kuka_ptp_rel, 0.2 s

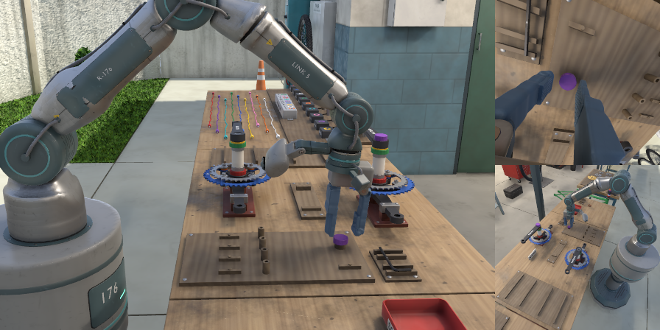R joints -16 42 88 0 55 -91, 600 167 43, -8 -2 -100, -95 -30 8, 41. Torso joints 159. Base. Camera 680 -838 513, -24 92 -32, 97 26 0

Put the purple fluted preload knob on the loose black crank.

PTP_REL {A1 0.00, A2 0.80, A3 0.32, A4 0.00, A5 -1.13, A6 0.00}
GRIP(39.0)
